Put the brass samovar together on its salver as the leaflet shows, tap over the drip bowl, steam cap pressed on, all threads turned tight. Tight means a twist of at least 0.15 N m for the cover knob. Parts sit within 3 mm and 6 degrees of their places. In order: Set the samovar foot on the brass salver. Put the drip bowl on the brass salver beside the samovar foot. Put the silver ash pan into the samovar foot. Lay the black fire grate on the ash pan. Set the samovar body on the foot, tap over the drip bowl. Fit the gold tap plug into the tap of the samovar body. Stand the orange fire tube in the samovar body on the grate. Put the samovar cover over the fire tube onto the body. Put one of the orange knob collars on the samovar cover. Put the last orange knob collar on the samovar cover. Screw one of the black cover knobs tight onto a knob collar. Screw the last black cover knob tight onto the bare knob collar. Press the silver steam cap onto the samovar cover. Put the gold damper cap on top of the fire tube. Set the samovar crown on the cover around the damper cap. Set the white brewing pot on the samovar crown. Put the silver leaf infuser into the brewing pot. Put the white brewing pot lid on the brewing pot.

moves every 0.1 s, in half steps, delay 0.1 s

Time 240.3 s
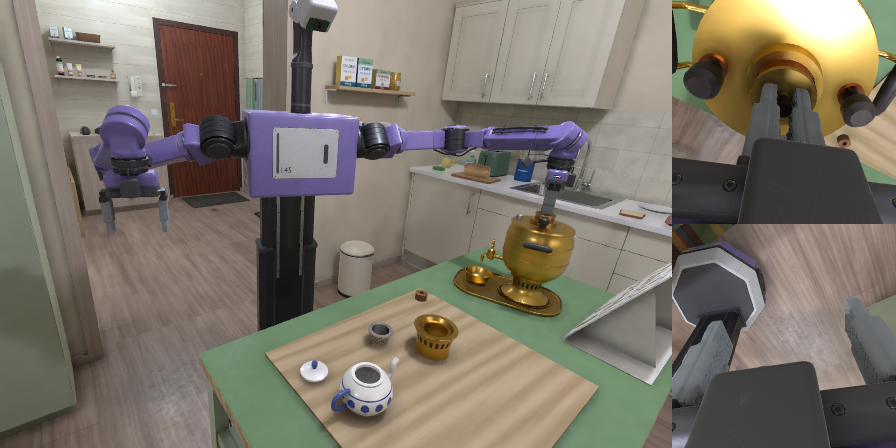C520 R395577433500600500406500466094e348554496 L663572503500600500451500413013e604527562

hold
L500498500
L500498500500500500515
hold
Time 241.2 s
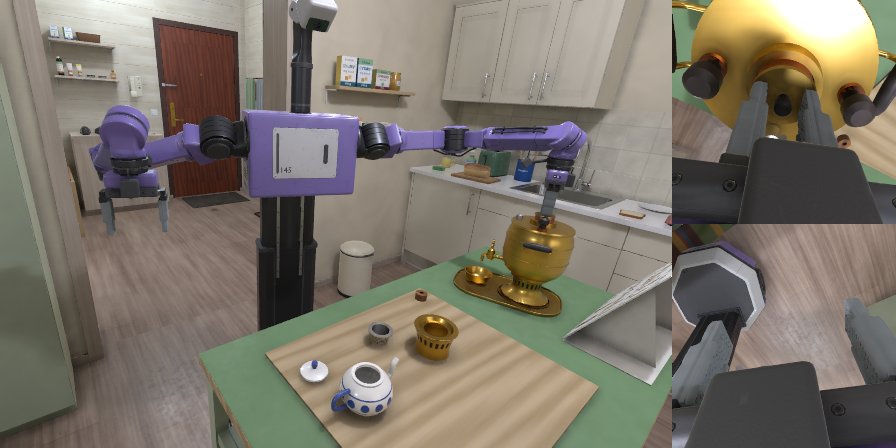C520 R395577433500600500406500466094e348554496 L663572503500600500451500413028e604527562

L494436496
L483418487500502500500
L462424471500506500500
L441450454500510500500e500494494
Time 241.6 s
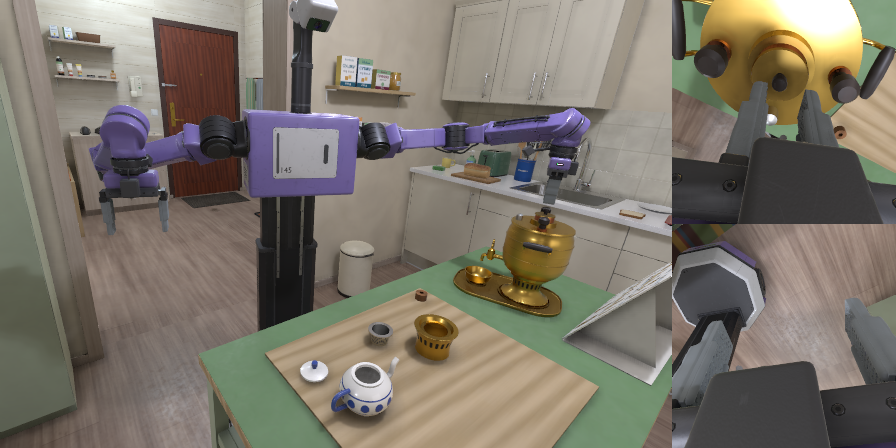C520 R395577433500600500406500466094e348554496 L660560501500600500450500414028e604524561

L422490438500514500500
L411524429500516500491
L407548427500518502500
L405558425500518502500
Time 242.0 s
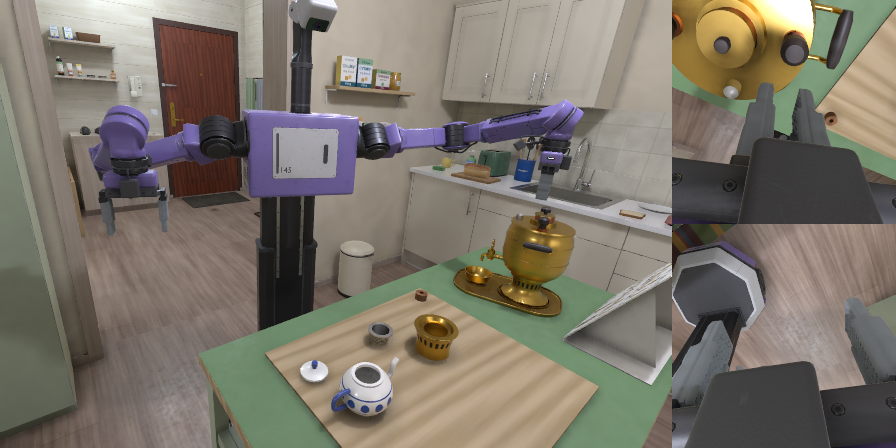C520 R395577433500600500406500466094e348554496 L646561490501600500442500418019e604525561

L405562425500520502500
L405566427500520502500
L405566427500520502500
L407568427500520502500
